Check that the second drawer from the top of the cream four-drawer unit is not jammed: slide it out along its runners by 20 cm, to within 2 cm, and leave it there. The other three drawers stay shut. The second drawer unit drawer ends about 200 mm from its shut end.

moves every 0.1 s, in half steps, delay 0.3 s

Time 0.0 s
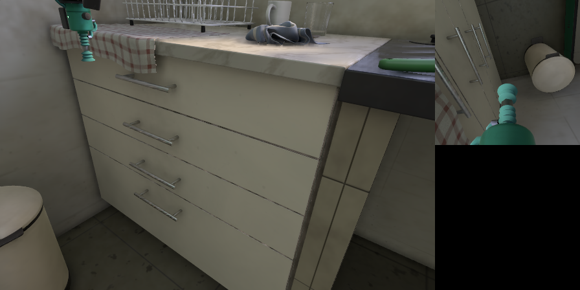C528 R436523378500600500440500420040e421476358

hold
R500504500
R500512500e500512500
R500522500e500522500
R500532500e500532500
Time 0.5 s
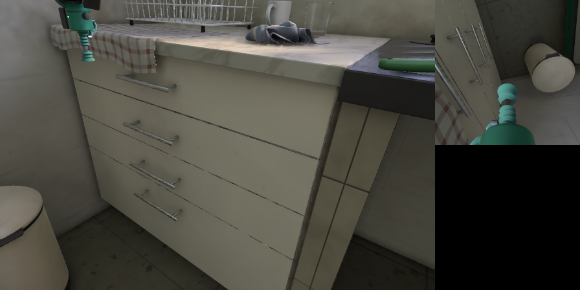C528 R436523378500600500440500420040e421476358

R500542500e500542500
R500550500e500550500
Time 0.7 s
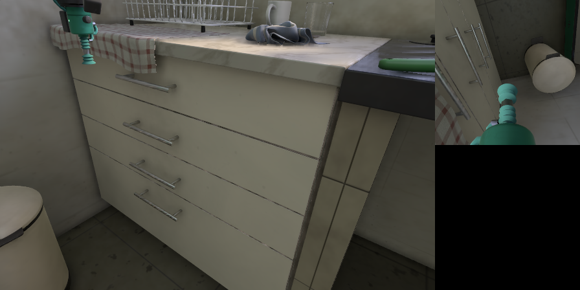C528 R436525378500600500440500420040e421477358

R500548500e500548500
R500544498e500544500
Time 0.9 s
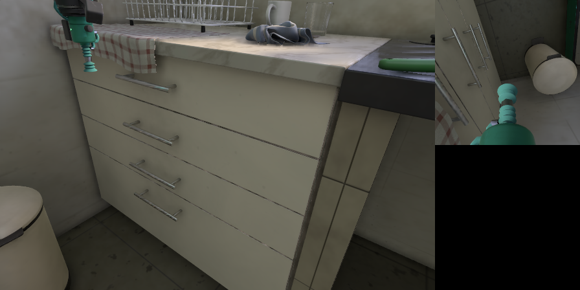C528 R436529378500600500440500420040e421481358

R500536498e500538500
R500538500e500540500
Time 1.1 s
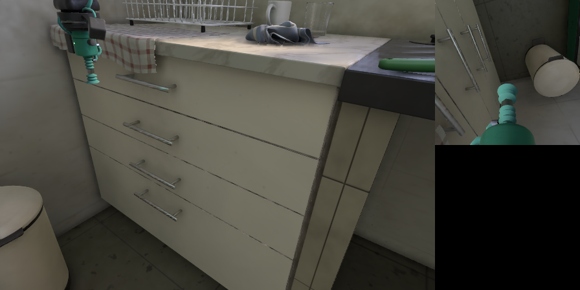C528 R436535378500600500440500420040e421487358

R500542500e500542500
R500540500e500540500
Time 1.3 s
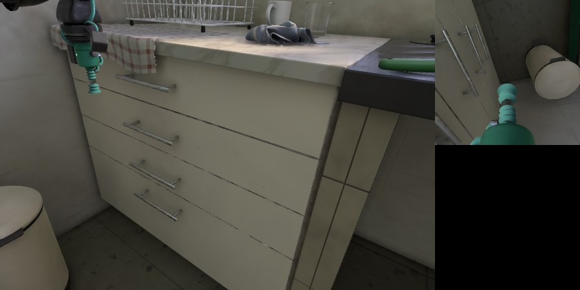C528 R436540378500600500440500420040e421491358

R500540500e500540500
R500536500e500538500
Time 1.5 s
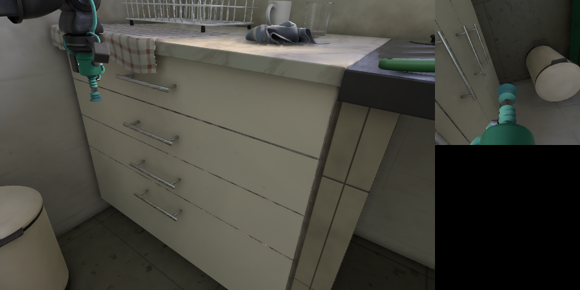C528 R436544378500600500440500420040e421496358

R500538500e500538500
R500532500e500534500
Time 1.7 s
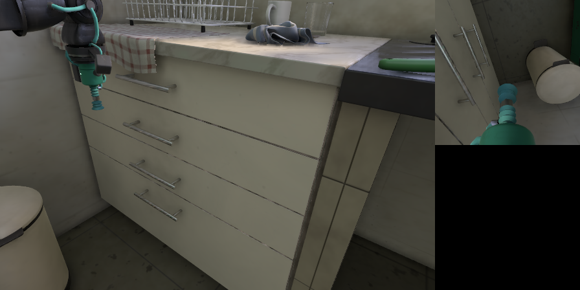C528 R436549378500600500440500420040e421500358

R500536500e500538500
R500542500e500544500
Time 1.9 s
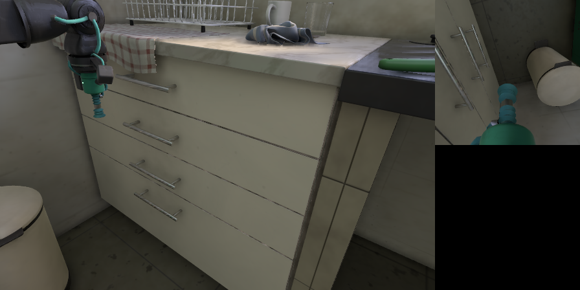C528 R437553378500600500440500420040e421505358

R500546500e500546500
R500542500e500542500
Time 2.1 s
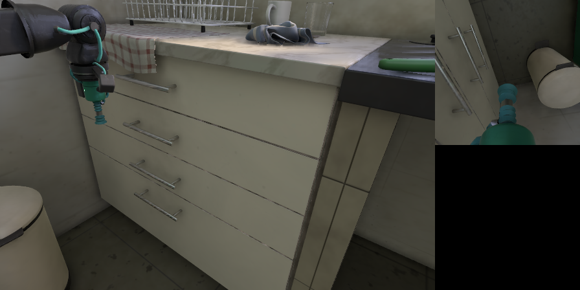C528 R437557378500600500440500420040e421509358

R500540500e500540500
R500532500e500532500
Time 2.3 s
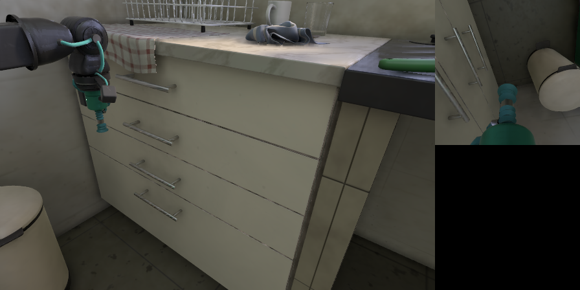C528 R437562378500600500440500420040e421513358

R500522500e500524500
R500512500
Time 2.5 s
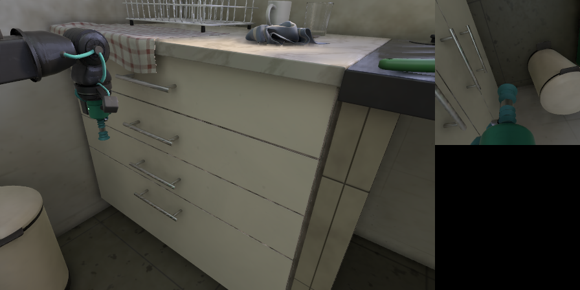C528 R437566378500600500440500420040e421518358

hold
hold
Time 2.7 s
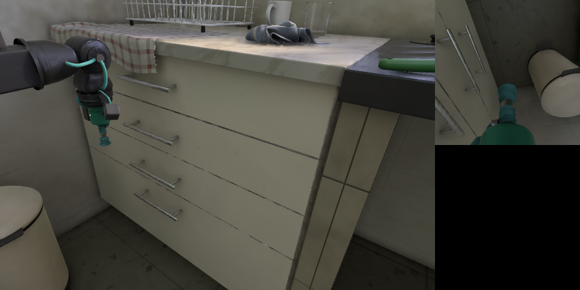C528 R437570378500600500440500420040e421522358

hold
hold
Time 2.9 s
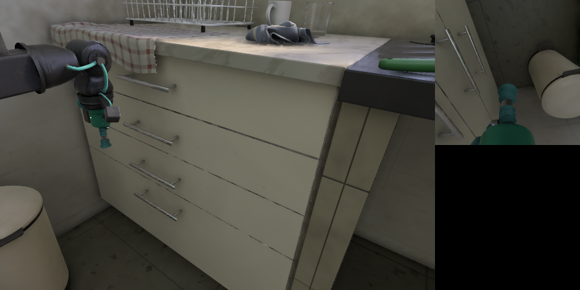C528 R437570378500600500440500420040e421523358

R503500494500498496500
R507502491501494490500
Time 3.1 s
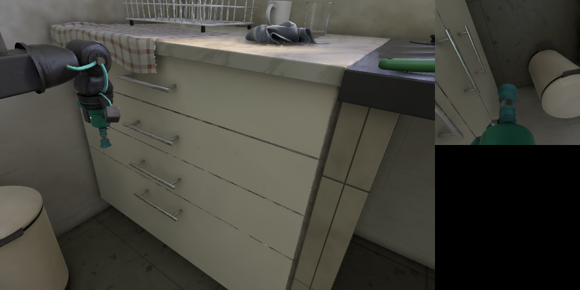C528 R437570378500600500440500420040e421523358

R516504484504488480500
R523508479506482470500
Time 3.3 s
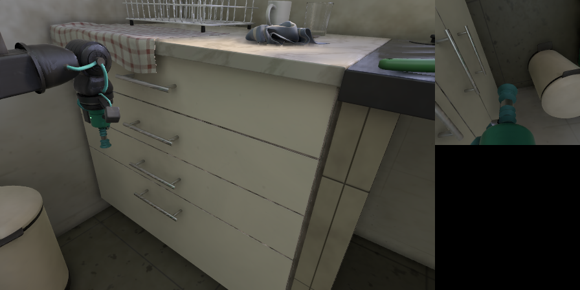C528 R437570378500600500440500420040e421523358

R525506475506480468500
R525506475504480466500
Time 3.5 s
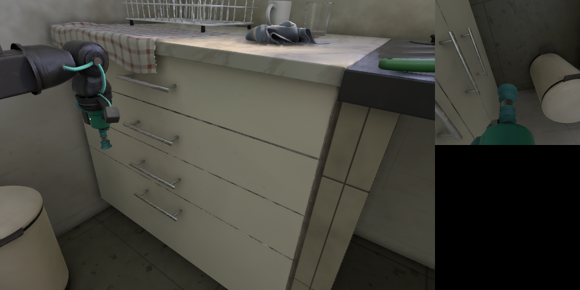C528 R437571377503600500442502419040e420524357

R525504477504482466500
R527504477504480468500
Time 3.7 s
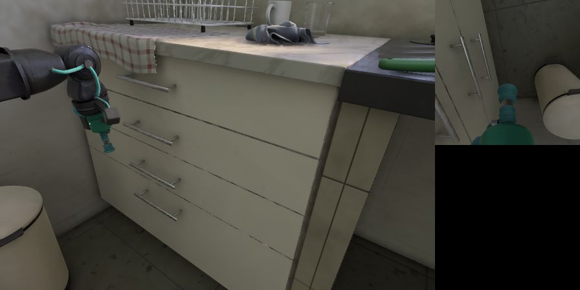C528 R440572374517598504450512414040e418525354

R529504475504480466500
R527504475504480466500
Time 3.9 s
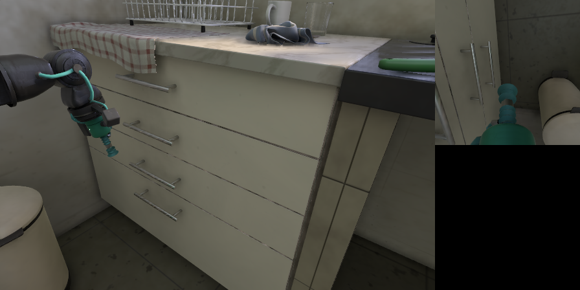C528 R443572371529596507458519411040e415526349

R525502477504480468500
R527504479504480468500
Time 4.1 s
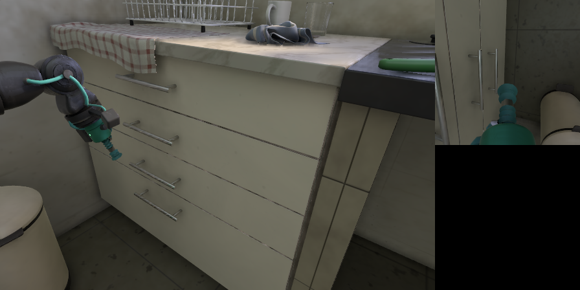C528 R447573369539591511468525409040e412528345

R529504477504480466500
R529502477502480468500
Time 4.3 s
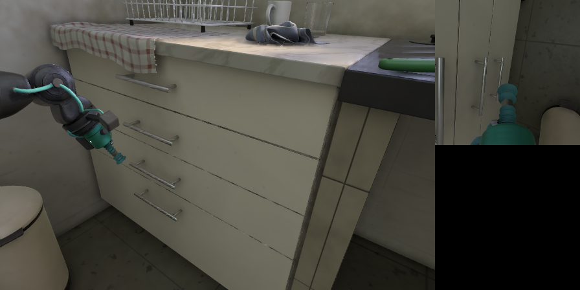C528 R449573366549585516478530407040e410531340

R529502479502480468500
R530502482504480468500
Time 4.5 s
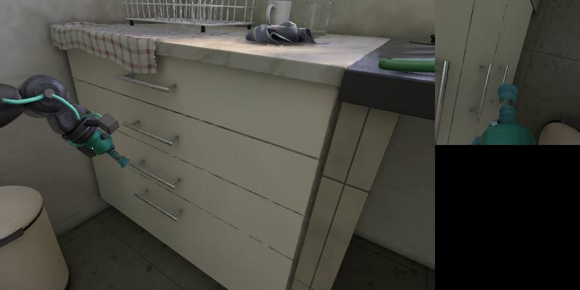C528 R453573364558578522490533406040e408534336

R530504482502480468500
R530502484502480468500
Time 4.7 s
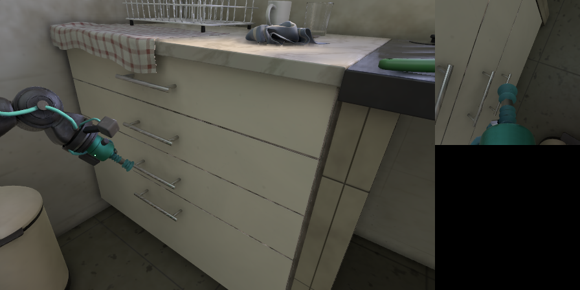C528 R456574361565571527501534406040e408537331

R530502486504480468500
R532502486502478468500
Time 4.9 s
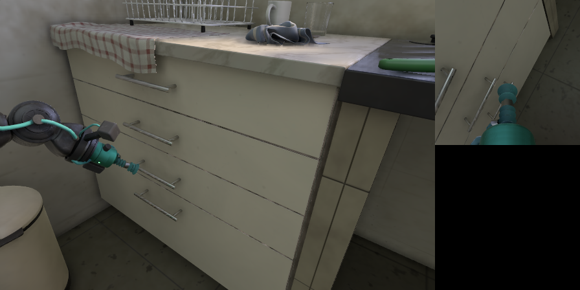C528 R459574359571562533513535407040e408541326

R532502488502478468500
R531502492502478468500
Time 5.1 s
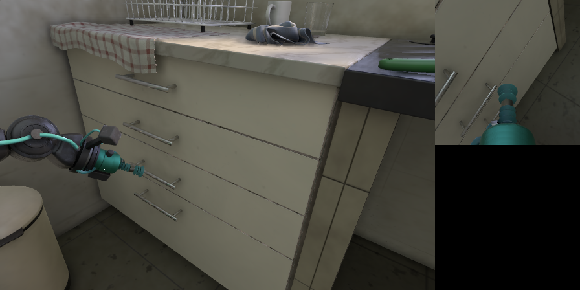C528 R463574358575553539524533409040e408544322

R533502496502478470500
R537500496502478468500
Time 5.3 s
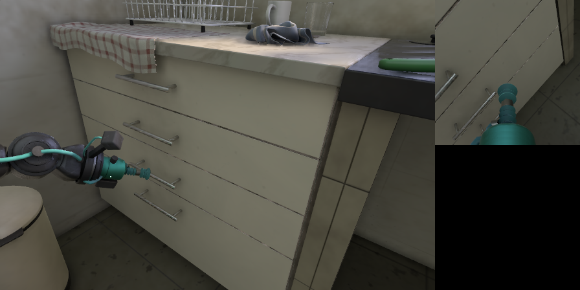C528 R466574356578543546536530412040e410548318

R536500500504478470500
R534500504501476472500
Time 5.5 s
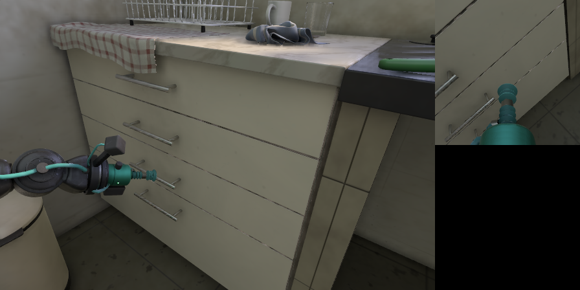C528 R469575355578534553546526415040e412552315

R535502506502476470500
R533502508501476472500
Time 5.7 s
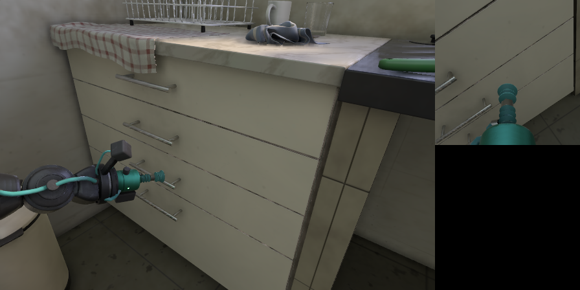C528 R474575355577524560556520420040e416556312

R531500508501478474500
R525500507503480478500
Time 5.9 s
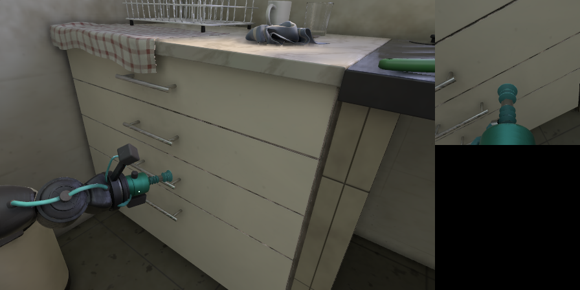C528 R477575356573516567565514426040e421560310

R517500506502486484500
R512500503501492490500
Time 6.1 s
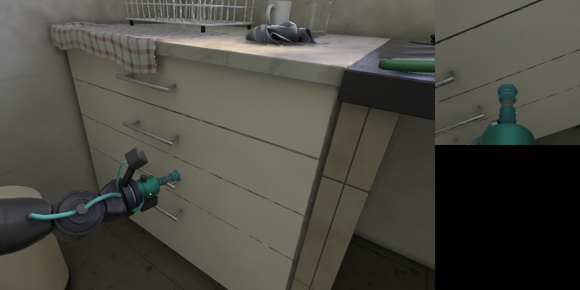C528 R481575357568508573573507432040e427563309

R506500501500496496500
R502500500
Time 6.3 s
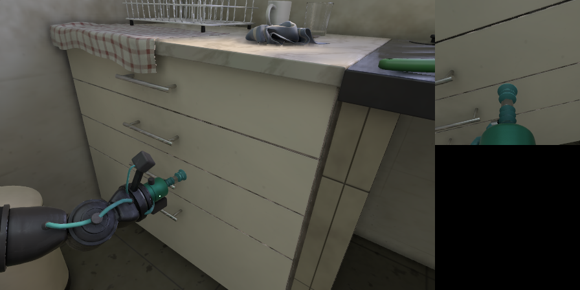C528 R483575358564503577577503436040e432566308

hold
hold
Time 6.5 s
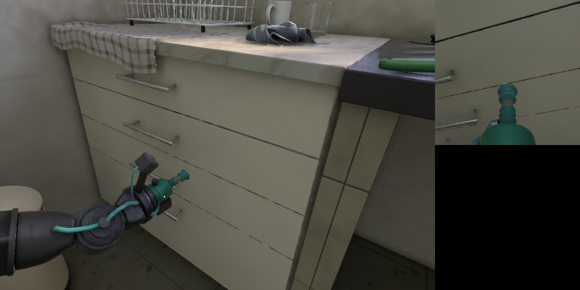C528 R484575358561500579579500439040e434568308

R507500509500500500460
R515500522
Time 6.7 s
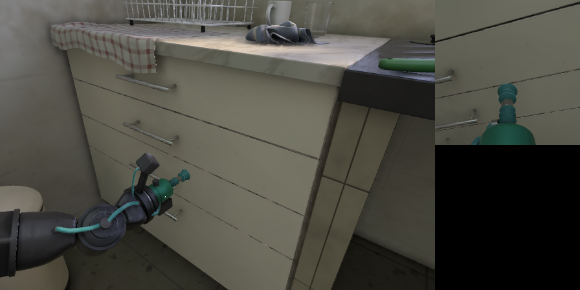C528 R484575358561500579579500439040e435568307

R529500540500498500500
R543500558
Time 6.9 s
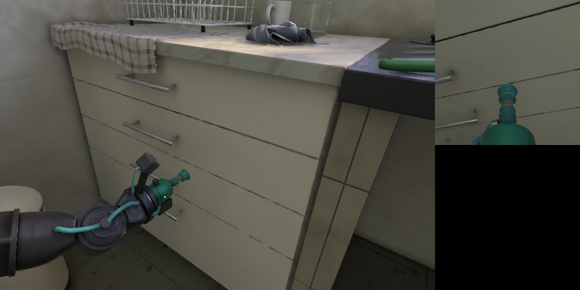C528 R484575358561500579579500439040e435568308

R548500564
R549500562
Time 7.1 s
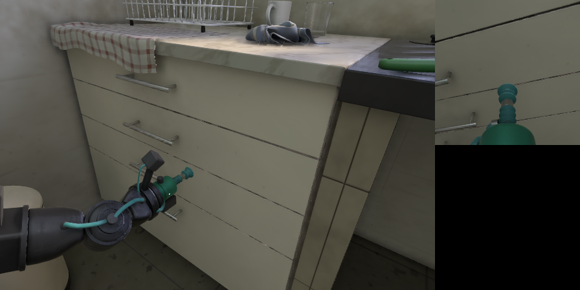C528 R487575361561500579579500439040e436568310

R538500549
R526500535
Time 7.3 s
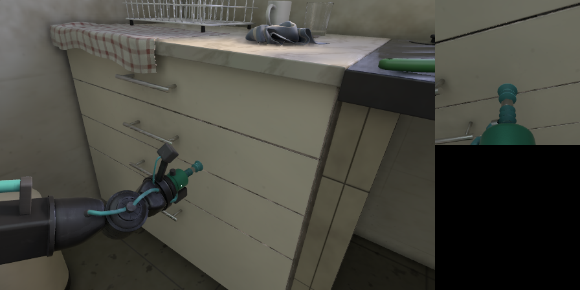C528 R492575368560500580580500440000e441568315

R517498524
R512498518
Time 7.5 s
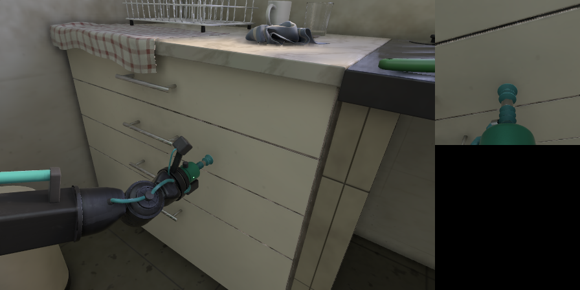C528 R497575375560500580580500440000e447569322

R510500513
R509500511
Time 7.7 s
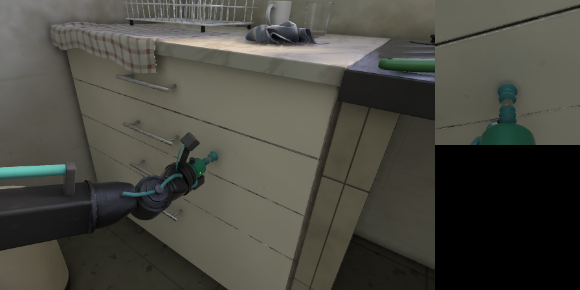C528 R500575378560500580580500440000e450569326

hold
R503500504
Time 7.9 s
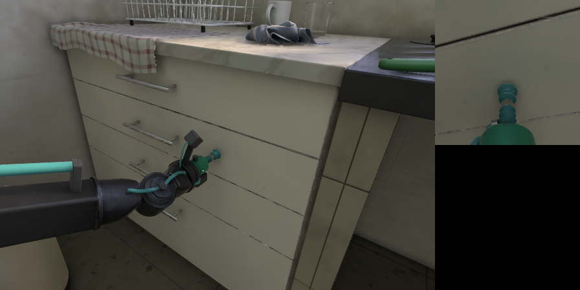C528 R501575380560500580580500440000e452569328

hold
hold
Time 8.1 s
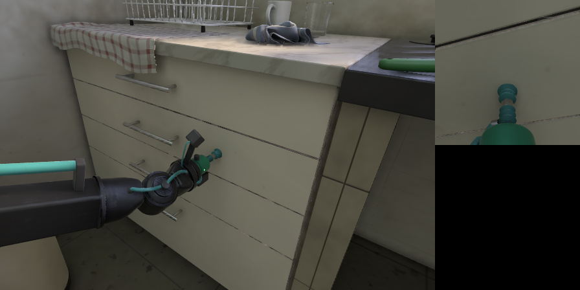C528 R501575381560500580580500440000e452569329

R500500498
R495500491
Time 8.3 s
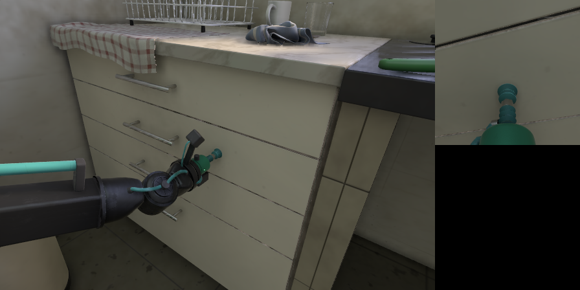C528 R501575381560500580580500440000e452569329

R485500478
R472500464
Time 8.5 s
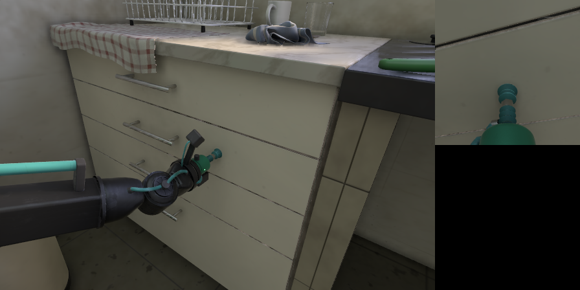C528 R501575381560500580580500440000e452569329

R460500447
R452500436
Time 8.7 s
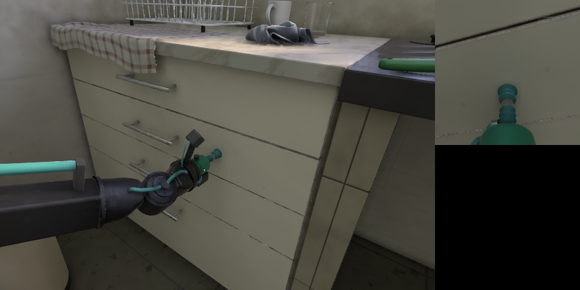C528 R501575381560500580580500440000e452569328

R445500427
R443500424
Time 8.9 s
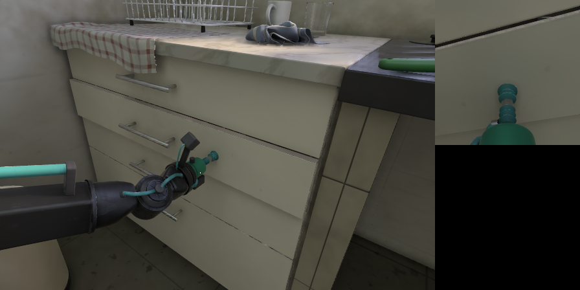C528 R499575378560500580580500440000e450569326

R443500422
R443500422
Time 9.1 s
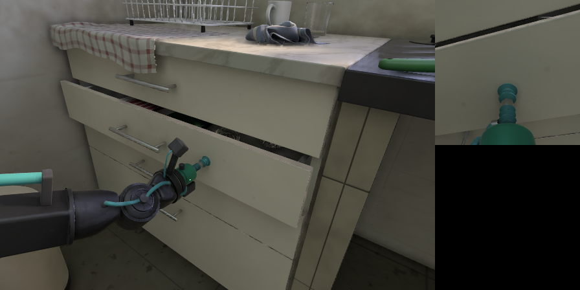C528 R493575370560500580580500440000e445568320

R445500425
R447500427
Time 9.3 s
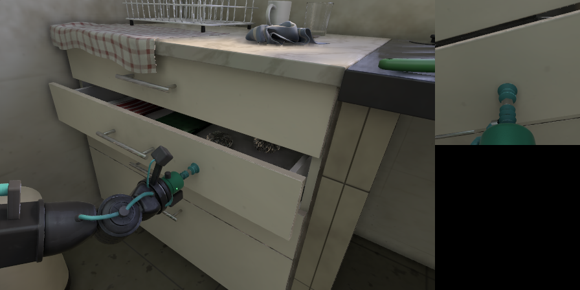C528 R489575364560500580580500440000e439568313

R455500438
R464500449
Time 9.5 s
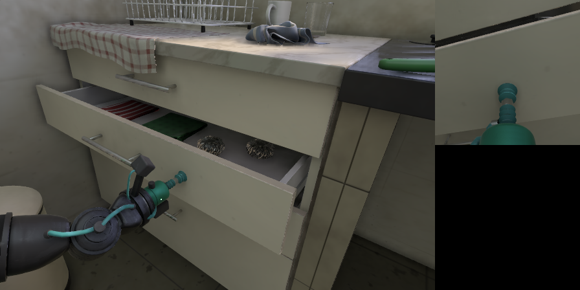C528 R481575354560500580580500440000e433568306

R476500465
R485500478
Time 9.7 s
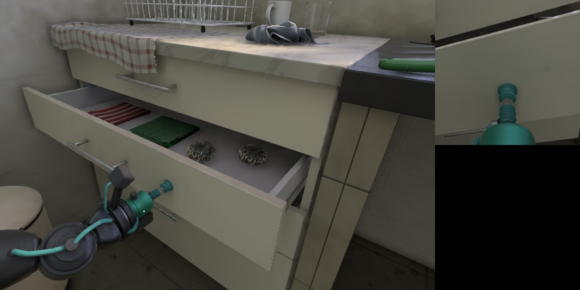C528 R476575347560500580580500440000e427567299

R493500489
hold
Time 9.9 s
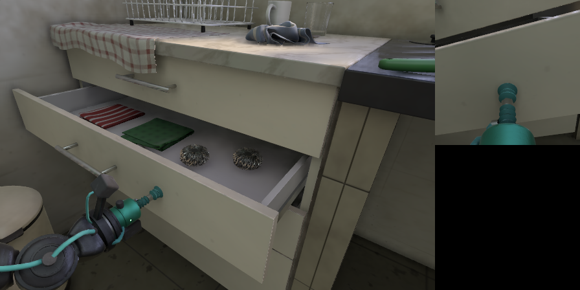C528 R472575342560500580580500440000e423567294

hold
R499500496500500500530
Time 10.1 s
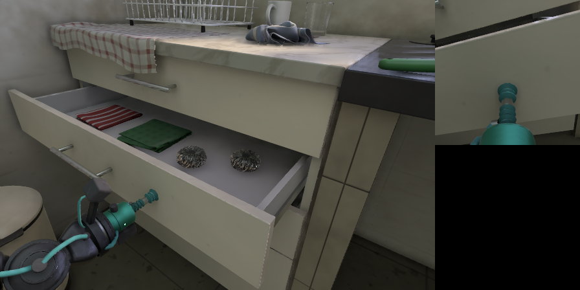C528 R471575341560500580580500440000e421567292

hold
hold
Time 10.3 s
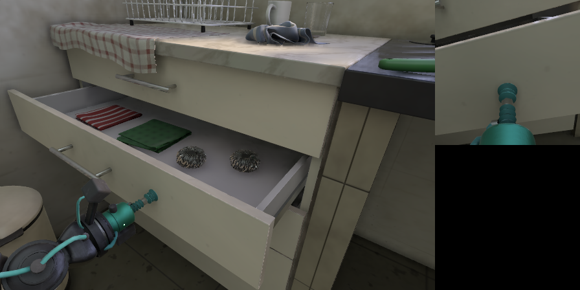C528 R471575341560500580580500440000e421567292

hold
hold
